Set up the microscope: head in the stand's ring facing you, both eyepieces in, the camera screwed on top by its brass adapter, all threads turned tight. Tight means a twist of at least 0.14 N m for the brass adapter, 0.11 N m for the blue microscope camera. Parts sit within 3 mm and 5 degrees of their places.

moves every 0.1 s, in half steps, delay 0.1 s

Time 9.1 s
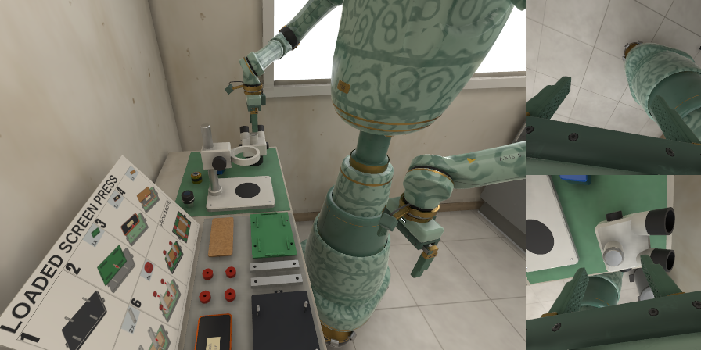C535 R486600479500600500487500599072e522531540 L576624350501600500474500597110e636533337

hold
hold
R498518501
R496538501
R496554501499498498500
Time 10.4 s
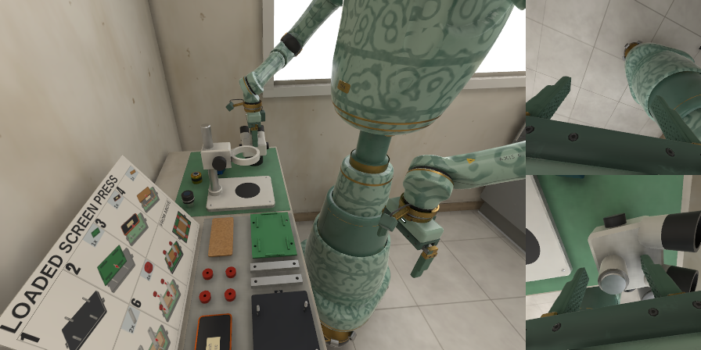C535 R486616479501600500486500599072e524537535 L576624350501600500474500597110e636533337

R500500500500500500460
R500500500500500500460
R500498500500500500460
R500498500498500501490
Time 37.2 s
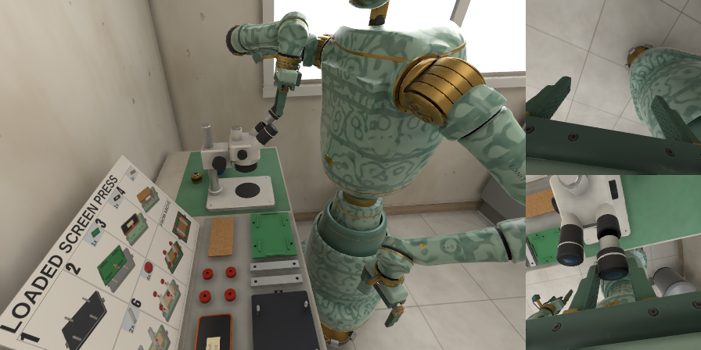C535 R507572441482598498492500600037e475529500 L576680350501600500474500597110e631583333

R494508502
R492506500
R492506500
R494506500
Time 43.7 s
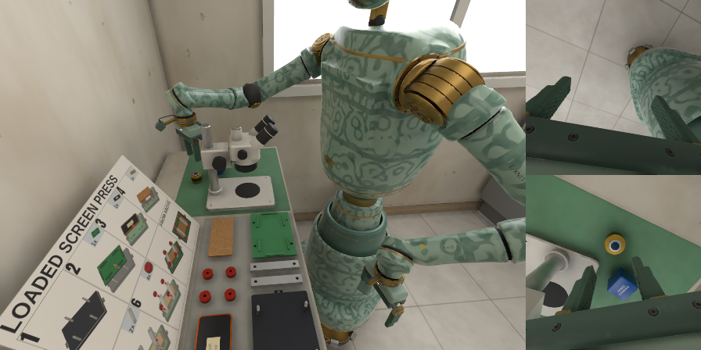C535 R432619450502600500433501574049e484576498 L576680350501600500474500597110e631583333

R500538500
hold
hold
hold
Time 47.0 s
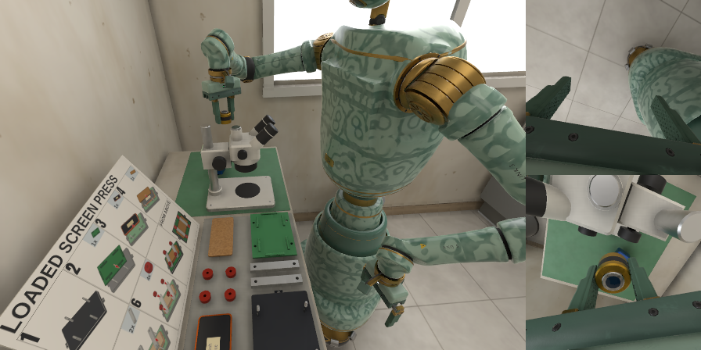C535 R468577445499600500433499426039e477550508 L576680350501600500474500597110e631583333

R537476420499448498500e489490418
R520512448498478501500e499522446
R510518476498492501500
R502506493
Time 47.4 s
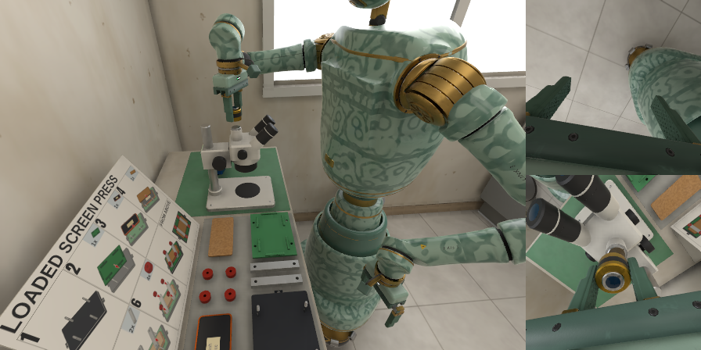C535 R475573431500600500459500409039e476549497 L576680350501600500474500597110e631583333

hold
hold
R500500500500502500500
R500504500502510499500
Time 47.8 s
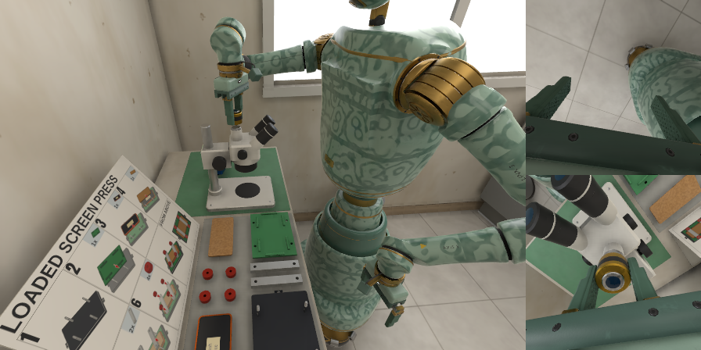C535 R475574430500600500460500408039e476550496 L576680350501600500474500597110e631583333

R502508499502516499500
R502508499500512500500
R500510500e502502506
R500510500
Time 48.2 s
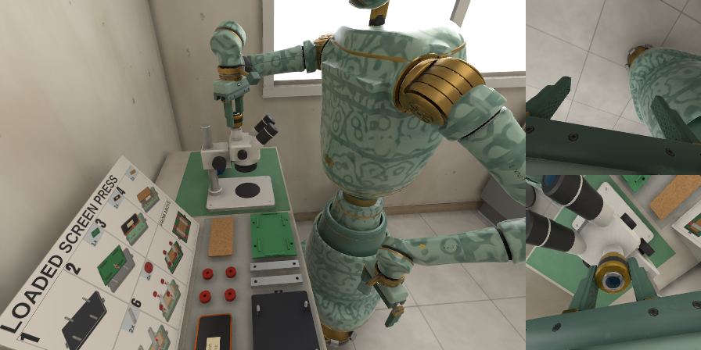C535 R475576430500600500452500412039e476551496 L576680350501600500474500597110e631583333

R500510500
R502510499
R500508500
R500504500
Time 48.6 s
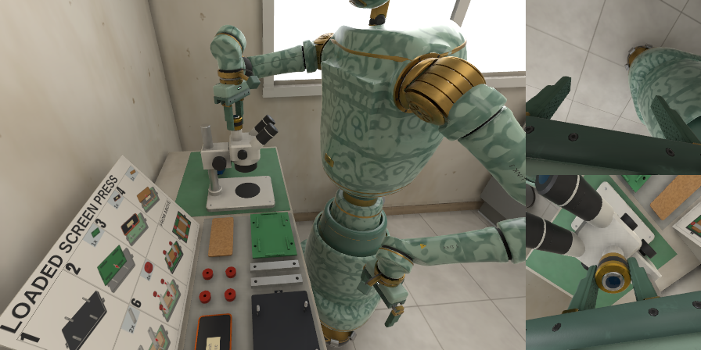C535 R475578430501600500452501412039e476552496 L576680350501600500474500597110e631583333

R500498500
hold
hold
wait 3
R500500500500550500500
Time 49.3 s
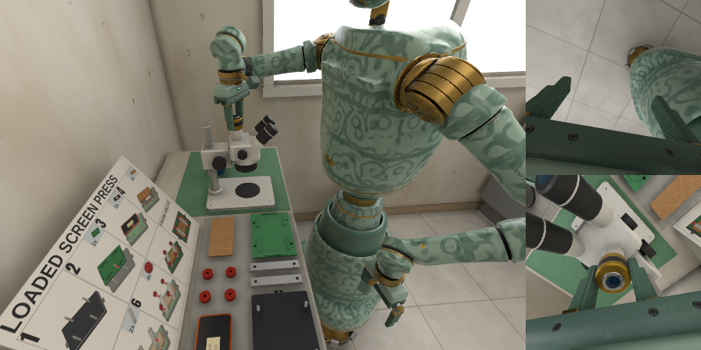C535 R475578430501600500452501412039e476552496 L576680350501600500474500597110e631583333

R500502500500600500500
R500504500500620500500
R500504500502620499500e497464511
R500504500502622499500
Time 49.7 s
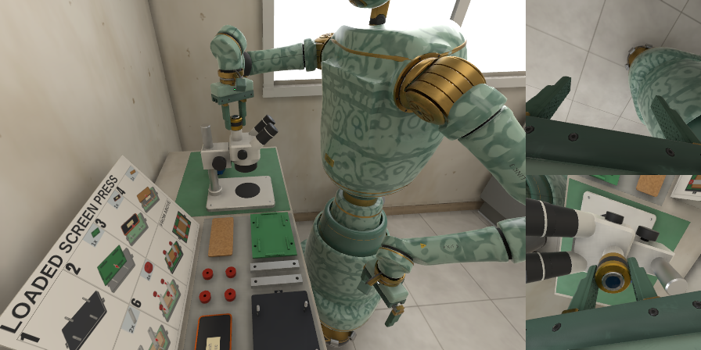C535 R475578430500600500412500452039e475547499 L576680350501600500474500597110e631583334

R499504498502622499500
R499504498501622498500
R499504498501622498500
R499504498501622498500
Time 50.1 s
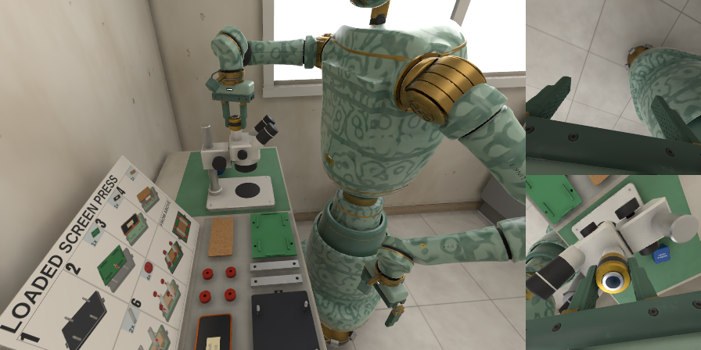C535 R475578430500600500408500538039e475537501 L576680350501600500474500597110e631583334

R498504499501624498500
R498504499501622498500
R498504499499624498500
R498504499499622498500
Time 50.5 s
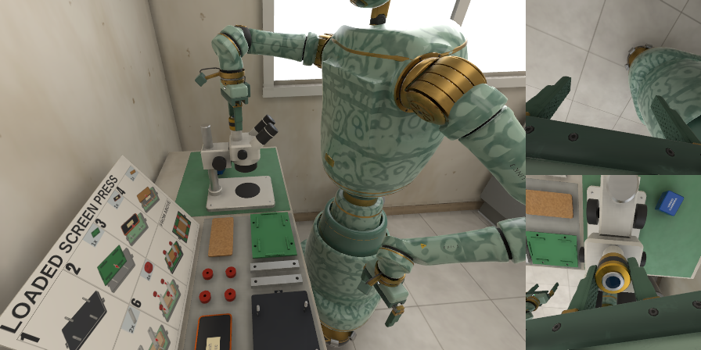C535 R475578430500600500472500596039e476527502 L576680350501600500474500597110e631583334

R498504499499624498500
R498504501499622498500
R498504501499622498500
R498504501499622498500
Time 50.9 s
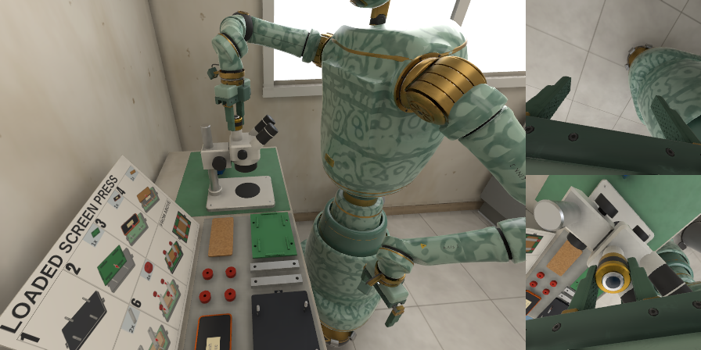C535 R475578430500600500566500576039e478515502 L576680350501600500474500597110e631583334

R498504501499624498500
R501504502499622498500
R501504502501622498500
R501504502501622498500
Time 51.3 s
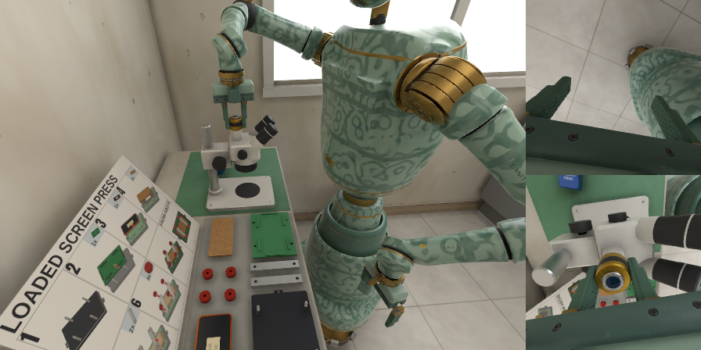C535 R475578430500600500600500496039e482506500 L576680350501600500474500597110e631583334

R502504501501618498500
R502504501501590498500
R502504501501560498500
R502504501499544498500
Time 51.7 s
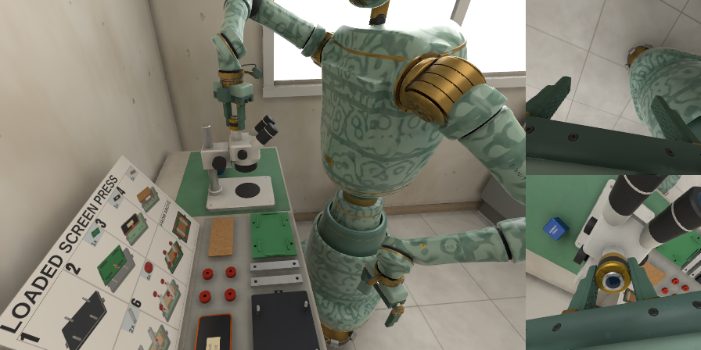C535 R475578430500600500575500433039e485500498 L576680350501600500474500597110e631583334

R504504501499542498500
R504504501501540498500
R504504501499544498500e499502498
R504506501499572498500e497506503
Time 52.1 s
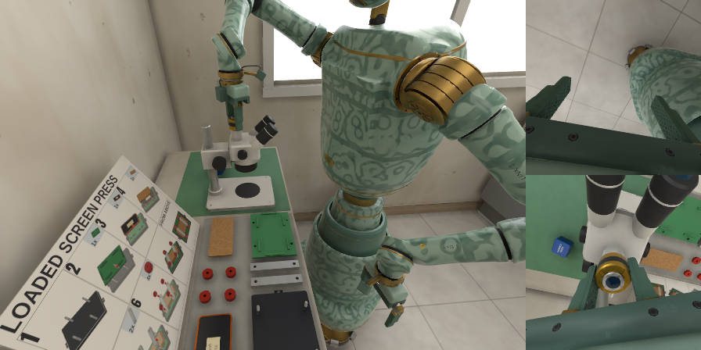C535 R475578430500600500550500414039e487496496 L576680350501600500474500597110e631583334

R504504501499604498500e496506501
R504502501499620498500e498504499
R504500499499614498500e501498498
R504500499499572498500
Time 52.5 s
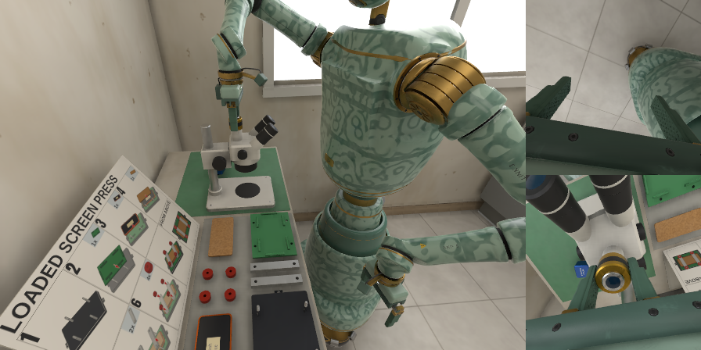C535 R474578430500600500485500401039e486496496 L576680350501600500474500597110e631583334

R504500499499528498500
hold
hold
R503500497499492498518
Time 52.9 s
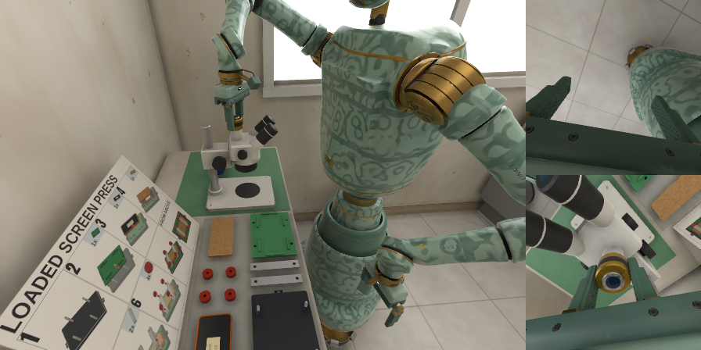C535 R475578430500600500454500411039e487495496 L576680350501600500474500597110e631583333

R503500497499480498500
R502500499499444498500
R501500502499408498500
R501500502498388501500
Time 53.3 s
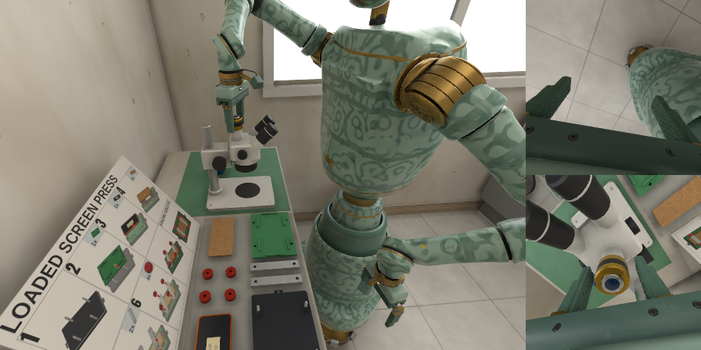C535 R475578430500600500472501404057e486498496 L576680350501600500474500597110e631583333

R500500500498384501500
R502500499500386500500
R500500500500386500500
R500500500498384501500
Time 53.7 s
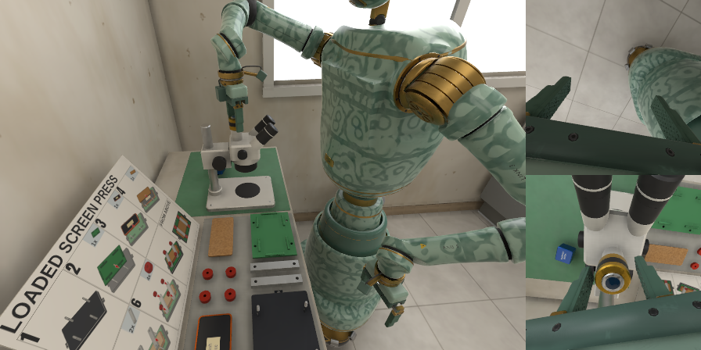C535 R475578430501600500552500414057e481507500 L576680350501600500474500597110e631583333

R501500502498386501500
R502500501501384502500
R500500500501384502500
R500500500500384500500
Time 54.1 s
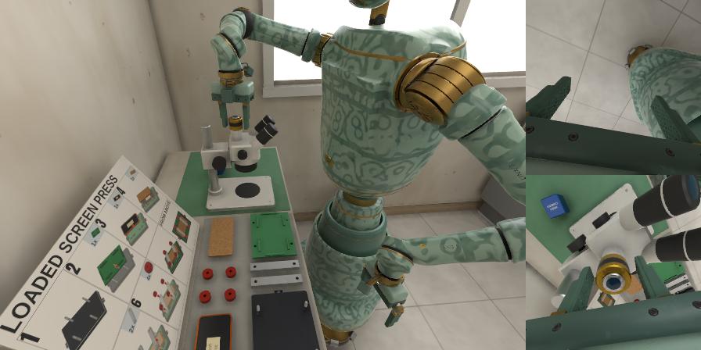C535 R475578430501600500598499482057e478517502 L576680350501600500474500597110e631583333

R500500500500386500500
R500500500498386501500
R500500500498384501500
R502500501500386500500e494548495
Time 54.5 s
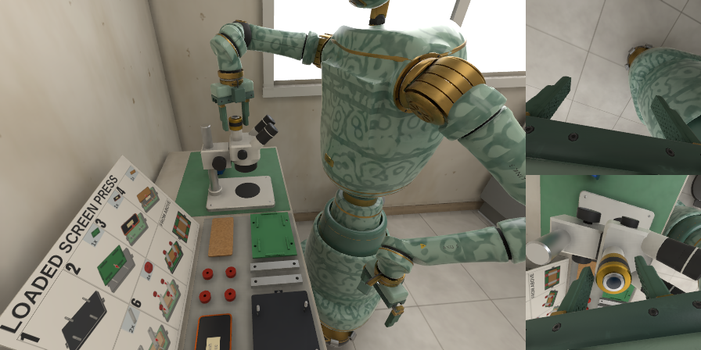C535 R475578430501600500571499570057e476528502 L576680350501600500474500597110e631583333

R502500499501384502500
R500500500499386502500
R500500500498386501500
R501500502500384500500
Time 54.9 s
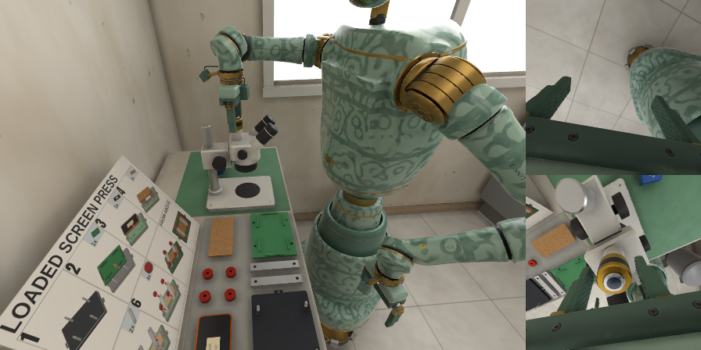C535 R475578430501600500506500600057e475535501 L576680350501600500474500597110e631583334

R500500500500384500500e501546487
R502500499498386501500
R502500499498386501500e501518496
R501500502501386502500e500500500
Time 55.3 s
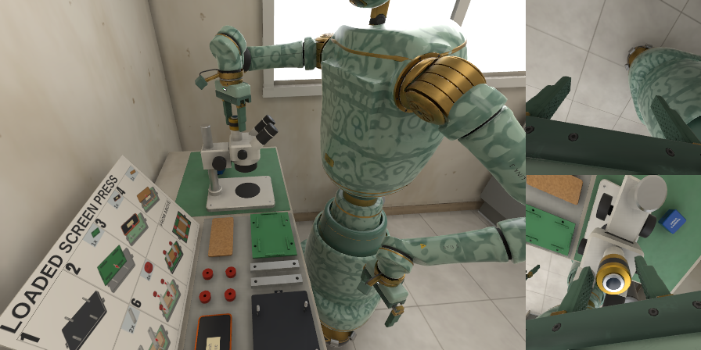C535 R475578430501600500428501570057e475545499 L576680350501600500474500597110e631583334

R500500500501386502500e499500498
R502500499498382501500e499506498
R502498499498392501500e500502500
R501498502500432500500
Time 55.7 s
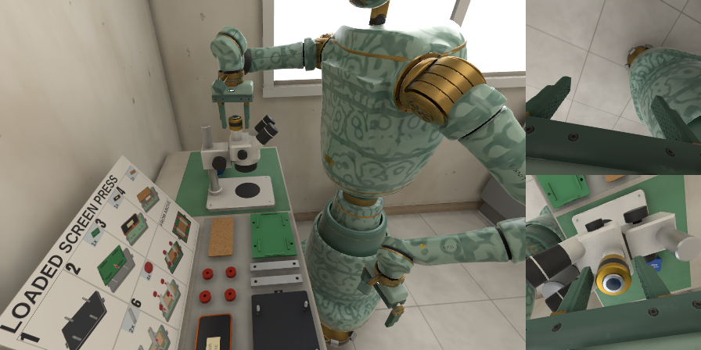C535 R475578430501600500402501483057e475545499 L576680350501600500474500597110e631583333

hold
hold
hold
R500500500500500500460
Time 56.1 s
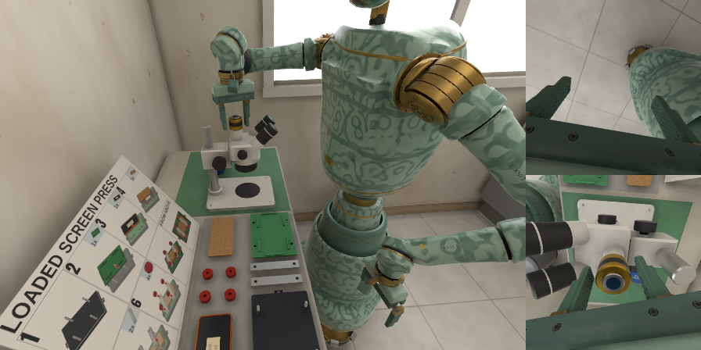C535 R475578430501600500407501463057e475545499 L576680350501600500474500597110e631583334

R502500499500500500460
R502500499500500500460
R500500500500500500490
R500500500500528500490
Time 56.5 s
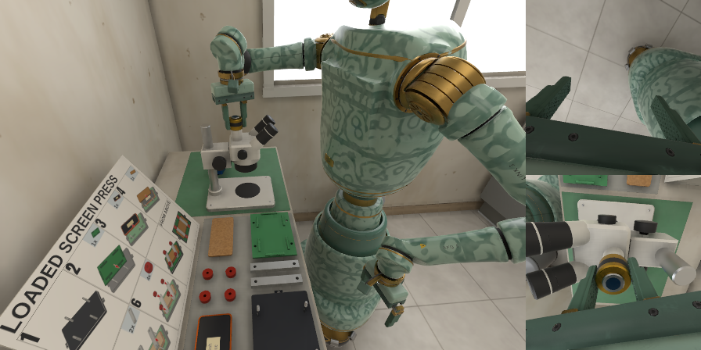C535 R475578430501600500407501463039e475546499 L576680350501600500474500597110e631583334

R502502499500574500490
R502504499500608500500
R502504499500622500500
R502504499502606499500
